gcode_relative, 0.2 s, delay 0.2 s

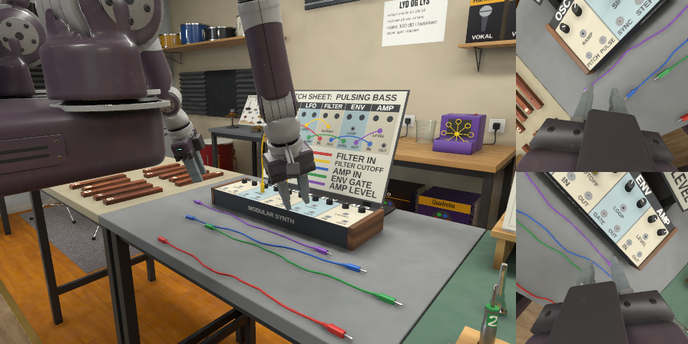R 458 -156 115, 36 8 -93, 79 -56 26, 32. L 462 191 113, 36 0 -93, -77 -57 -29, 32. Base. Camera -130 -599 363, 71 67 -25, 68 -73 -2

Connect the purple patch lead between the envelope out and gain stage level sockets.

T1 G91 G1 X-0.8 Y-14.6 Z-11.7 A-10.3 B7.4 C5.1 S31.7
T2 G91 G1 X1.6 Y18.0 Z-11.6 A9.2 B7.6 C-6.9 S31.7
